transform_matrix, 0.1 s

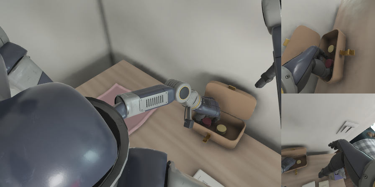R 524 -281 393, 9 20 -98, 85 -53 -3, 96, tips 15 -12 123, 21 106 124, 4 106 125, -13 107 122, -28 104 102. L 584 -88 23, 17 12 -98, -71 70 -4, 16, tips 15 -25 124, 15 -69 125, 6 -44 69, -10 -40 61, -21 -40 55. Camera 73 -355 732, 44 56 -70, 73 -68 -9
right matrix: 0.520 0.849 0.092 0.524 0.827 -0.528 0.196 -0.281 0.215 -0.026 -0.976 0.393; gripper: 0.096; thumb: 0.015 -0.012 0.123; index: 0.021 0.106 0.124; middle: 0.004 0.106 0.125; ring: -0.013 0.107 0.122; little: -0.028 0.104 0.102
left matrix: -0.679 -0.714 0.169 0.584 -0.704 0.699 0.124 -0.088 -0.207 -0.035 -0.978 0.023; gripper: 0.016; thumb: 0.015 -0.025 0.124; index: 0.015 -0.069 0.125; middle: 0.006 -0.044 0.069; ring: -0.010 -0.040 0.061; little: -0.021 -0.040 0.055

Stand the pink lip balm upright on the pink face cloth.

right matrix: 0.520 0.849 0.092 0.524 0.826 -0.528 0.196 -0.281 0.215 -0.026 -0.976 0.393
left matrix: -0.679 -0.714 0.169 0.584 -0.704 0.699 0.124 -0.088 -0.207 -0.035 -0.978 0.024; gripper: 0.001; thumb: 0.016 -0.038 0.121; index: 0.017 -0.056 0.122; middle: 0.006 -0.044 0.066; ring: -0.010 -0.040 0.060; little: -0.021 -0.040 0.054
